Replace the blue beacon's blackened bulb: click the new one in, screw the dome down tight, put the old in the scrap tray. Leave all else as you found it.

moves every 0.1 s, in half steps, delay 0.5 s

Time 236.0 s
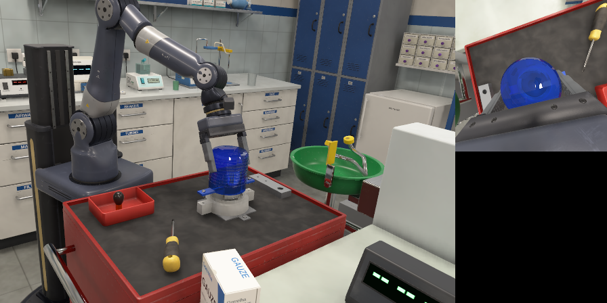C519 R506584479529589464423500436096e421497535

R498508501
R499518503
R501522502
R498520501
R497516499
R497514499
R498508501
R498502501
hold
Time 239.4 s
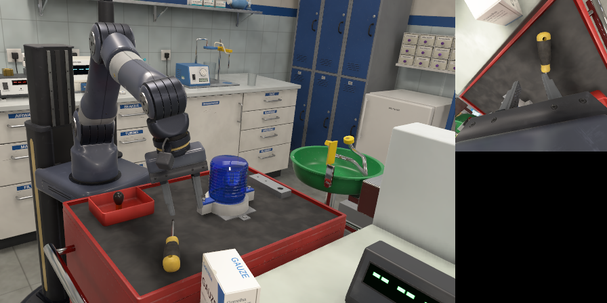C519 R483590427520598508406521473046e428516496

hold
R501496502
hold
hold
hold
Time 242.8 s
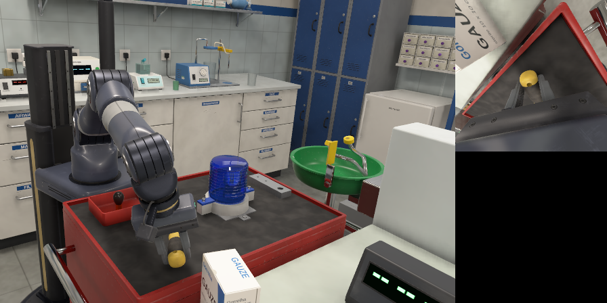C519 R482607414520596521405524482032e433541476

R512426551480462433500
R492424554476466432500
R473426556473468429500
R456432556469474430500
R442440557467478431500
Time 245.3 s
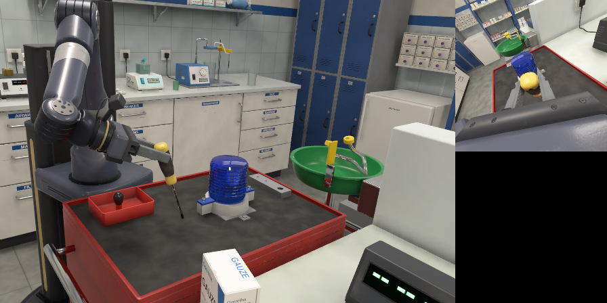C519 R469570456583542537541500409032e405504504

R497504499479500543500
R497504499482500538500
R497504499484500533500
R497502499488500526500
R497502499494500513500
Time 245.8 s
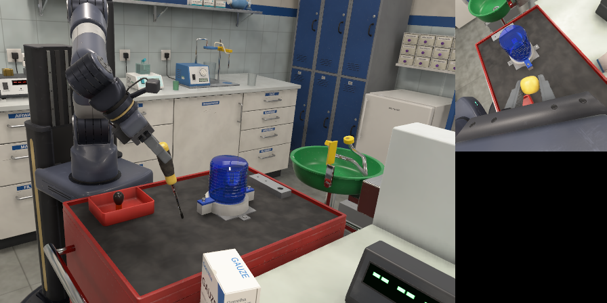C519 R469571456559576527541500409032e408499515

hold
hold
hold
hold
R498502501498500501490
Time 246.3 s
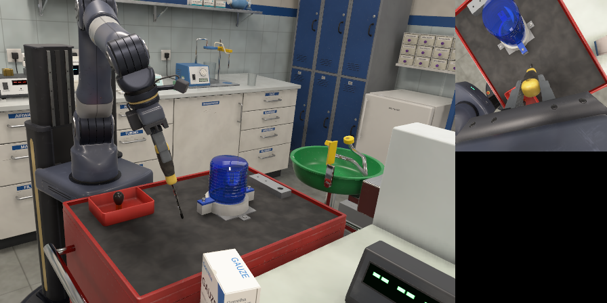C519 R469571456529595513541500409032e411498520

R498502501498500501490
R500502500500500500490
hold
R501484502498494501500
R502450506494484500500
R507418508489472500500
R510410511487460500500
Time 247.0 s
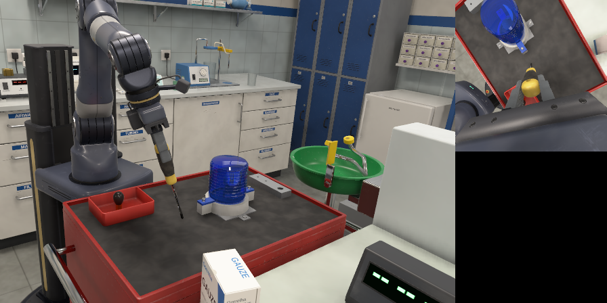C519 R468571455529595512540500409031e411498520

R519430517484444502500
R530464525478424504500
R539488531477412506500
R539496533479410505500
R539496531481410507500
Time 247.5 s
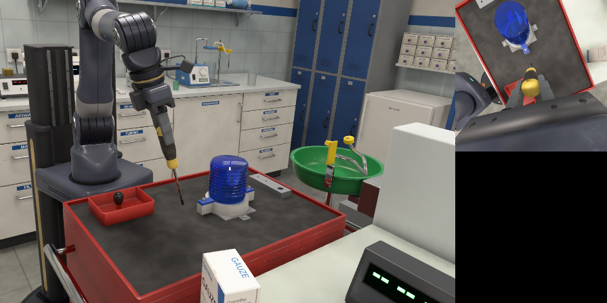C519 R470559456526596511554495416031e411498522

R536496530484408508500
R537498527486410507500
R534498524490414508500
R528500520493428509500
R520504514494448506500
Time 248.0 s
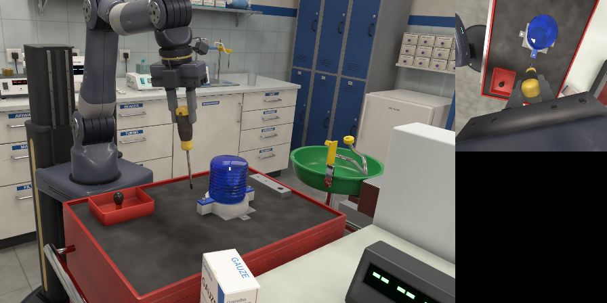C519 R479552464513599506597488478031e416498524

R512510509497466503500
R504516505499484503500
R501514502500494500500
R498506501
R498500501500500500500
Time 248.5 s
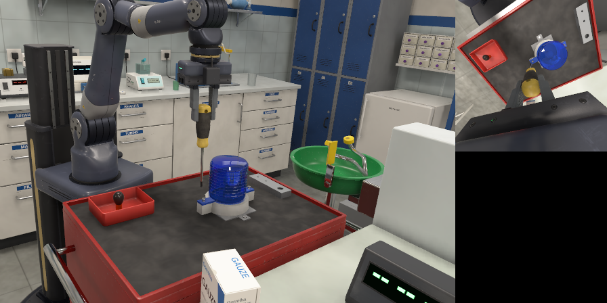C519 R488551470502600501588498548031e423500524

R498498501
hold
hold
hold
hold
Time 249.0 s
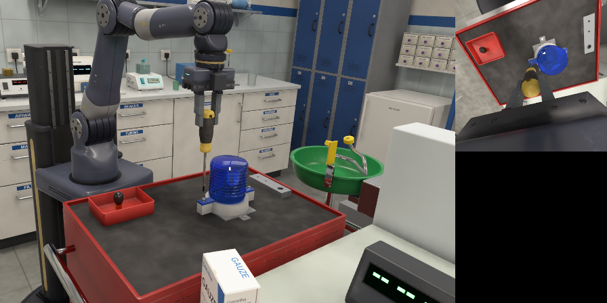C519 R490555471500600500578500562031e425500524

hold
hold
R497500499
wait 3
R501512497
R502526495
R501526496
R497518499
R498510501
hold
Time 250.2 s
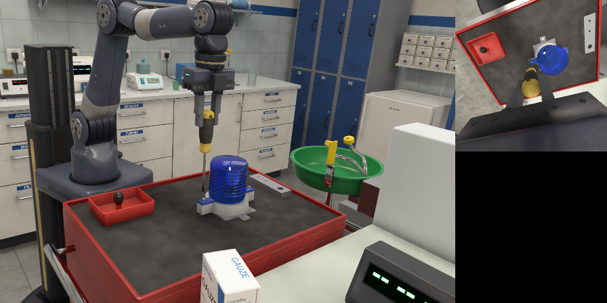C519 R490555471500600500578500562031e425500524

hold
R500506500498548501500
R503506501498596501500
R503504501498612501500
R504504499498616501500
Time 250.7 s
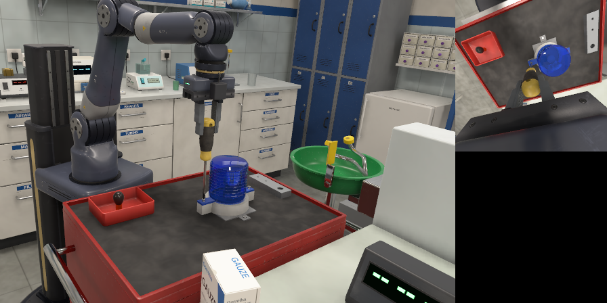C519 R490560470500600500578500562031e425501524

R503504497498614501500
R503504497498614501500
R501504496498616501500
R501504496498614501500
R501504496498614501500
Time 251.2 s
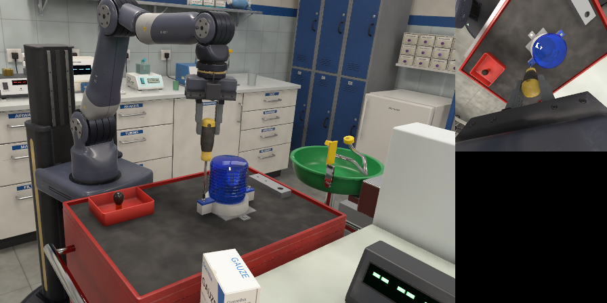C519 R491560470500600500598500521031e426501524

R500504494499616503500
R498504494498614501500
R496504495498614501500
R496504495498616501500
R494504496498616501500
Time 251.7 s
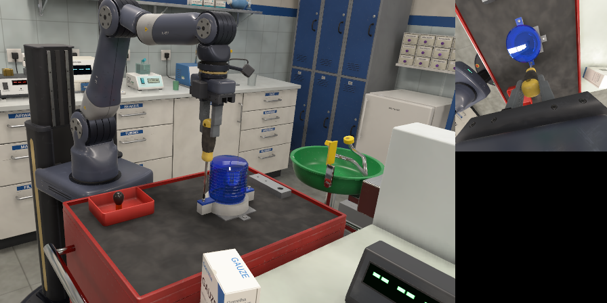C519 R492560470500600500557500418031e427501523

R494504496498614501500
R493504498498616501500
R493504498499614503500
R494504500499614503500
R494504500499616503500
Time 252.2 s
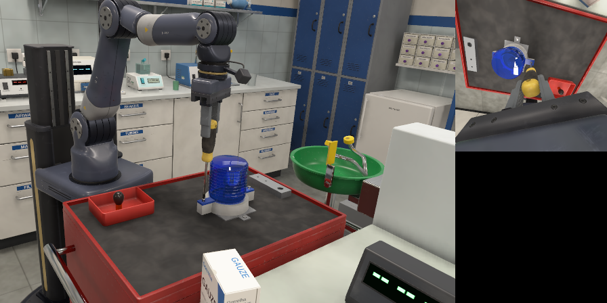C519 R492560468500600500454500411031e427502522

R492504503498616501500
R493504505498614501500
R495502504499606503500
R498496501499568503500
R498488501500516500500
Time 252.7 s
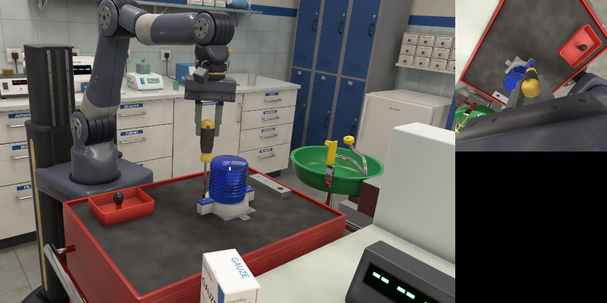C519 R491560468500600500401500488031e426502522

R497488499500456500500
R499492498500410500500
R503498497500392500500
R504498499502388499500
R504498499502386499500
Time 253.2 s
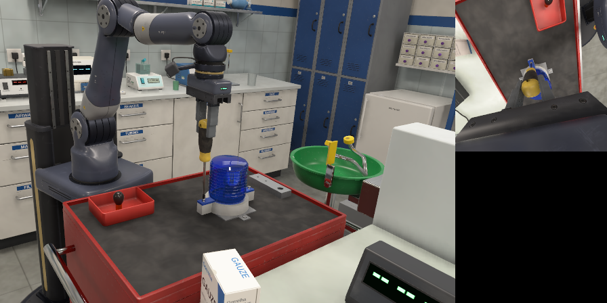C519 R490560469500600500439500579031e425501523

R502498499502384499500
R503498501502384499500
R503498501502386499500
R501498504501386497500
R501500504501386497500
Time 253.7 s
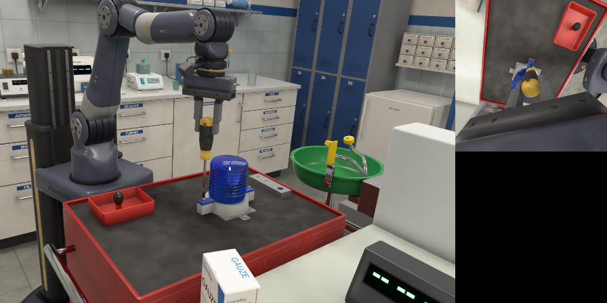C519 R490558468500600499404500526031e426501522

R501498504500388500500
R499498504500386500500
R498498505502384499500
R498498505502386499500
R498498505499388498500
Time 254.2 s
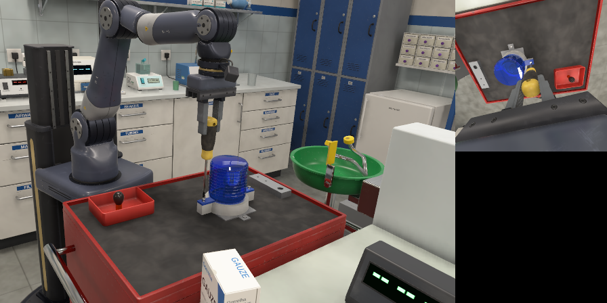C519 R492558468500600500440500420031e427502522

R496498506499388498500
R495498504502388499500
R494500502502386499500
R494500502502384499500
R494498502500386500500
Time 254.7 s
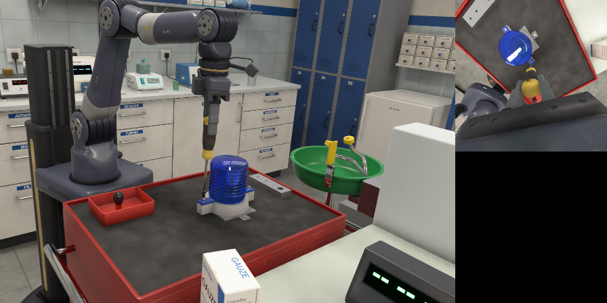C519 R492558469499600500543500410031e427502523

R494498500500386500500
R494500500502394499500
R496508499502434499500
R496514499
R496510501499496498500
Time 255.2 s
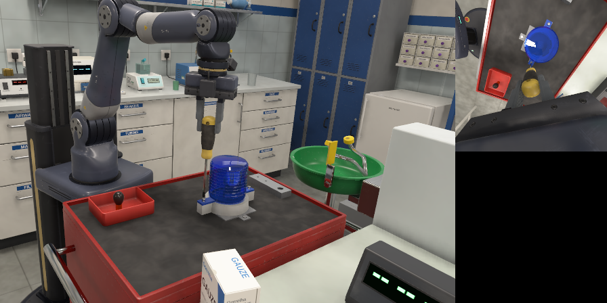C519 R491558470500600500600500494031e426501523

R498504501
hold
hold
R500504500500550500500
R502504499500598500500
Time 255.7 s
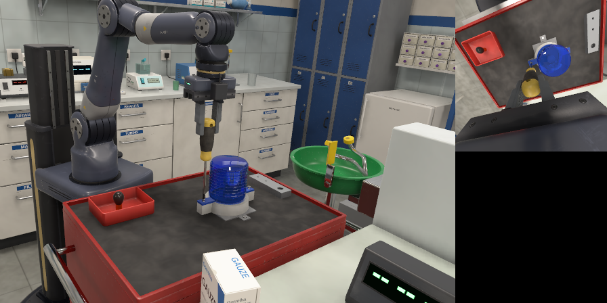C519 R490560470500600500579500562031e425501524

R504504499498614501500
R504504499498616501500
R504504499498616501500
R503504497498616501500
R502504495498616501500
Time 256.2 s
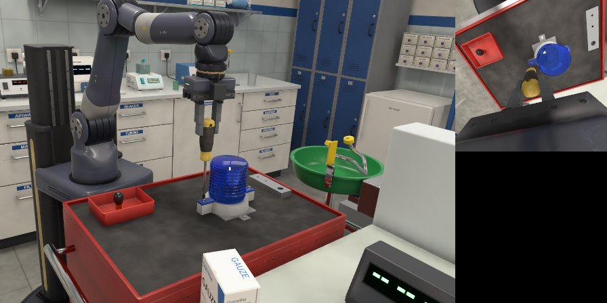C519 R490560470500600500586500551031e425501524

R501504496498616501500
R500504494498618501500
R498504494498616501500
R498504494498616501500
R496504495498616501500
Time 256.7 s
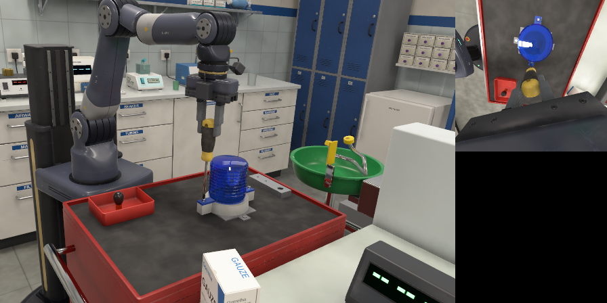C519 R492560470500600500586500448031e426501523

R496504495499614503500
R494504496499616503500
R494504496498618501500
R492504496498616501500
R493504498499618503500
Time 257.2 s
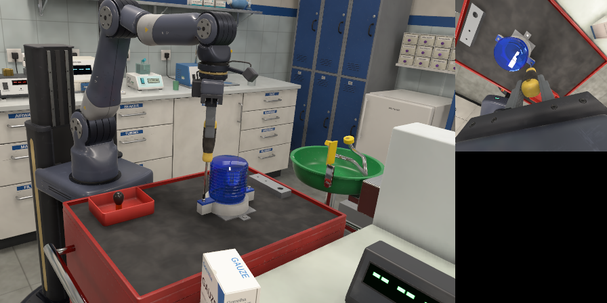C519 R492560469500600500495500400031e427502523

R494504500499616503500
R492504501498616501500
R492504503498616501500
R494504502499618503500
R495502504499608503500
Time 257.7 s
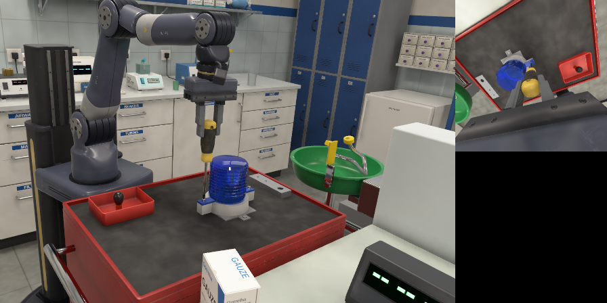C519 R491560468500600500415500447031e427502522

R497496503498570501500
R496488501500520500500
R499486498500458500500
R501494497500410500500
R503498497502390499500
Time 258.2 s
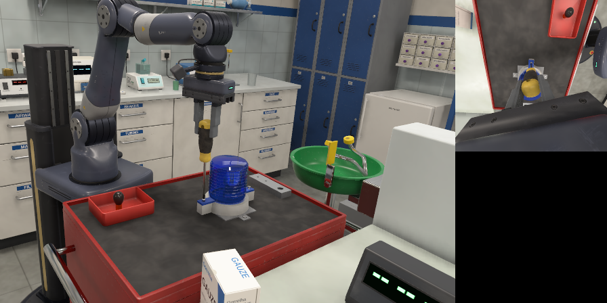C519 R490560468500600500413500550031e426501523

R501498497502386499500
R501498497502386499500
R503498501500388500500
R503500501500386500500
R503498501502386499500
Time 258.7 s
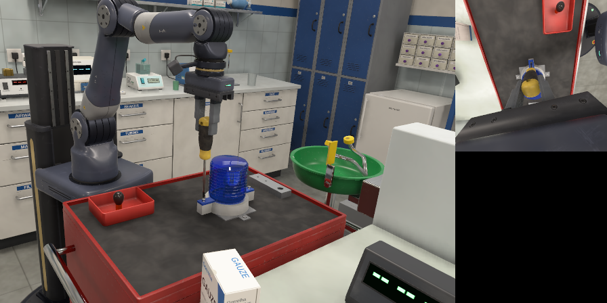C519 R490559468500600499417500555031e426501523

R503498501502384499500
R501498504502388499500
R500498506502388499500
R499498504501386497500
R499498504501386497500
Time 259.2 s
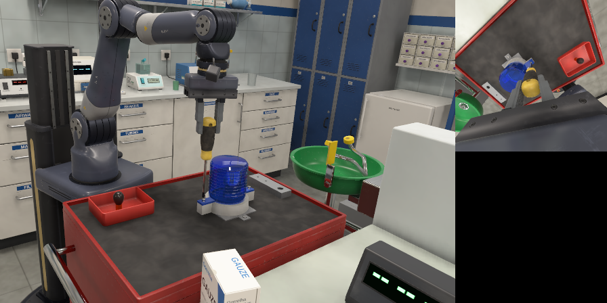C519 R491559468499600499412499453031e427502522

R498498505500386500500
R498498505500386500500
R496498506502386499500
R495500504502386499500
R494500502501386497500
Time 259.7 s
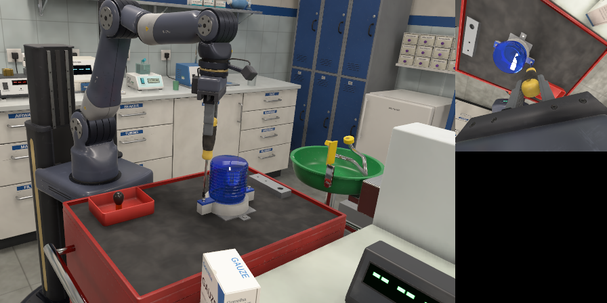C519 R492559469500600500500500400031e427502522

R494498502501388497500
R492498503500384500500
R494498500500386500500
R496500499502396499500
R496506499502434499500
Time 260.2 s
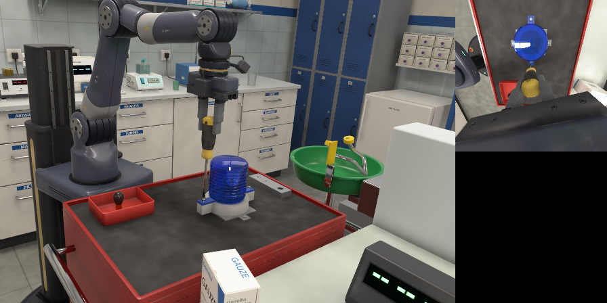C519 R492559470499600500588500453031e426501523

R496514499
R496510501
R498504501
R498504501500500500500
hold
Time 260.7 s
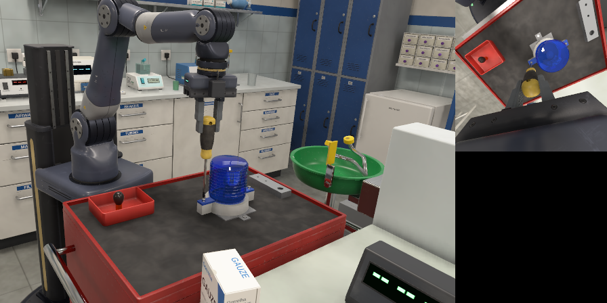C519 R491559470500600500584500554031e426501524

hold
R500504500500548500500
R503504501498596501500
R504504501499616503500
R504504499499616503500
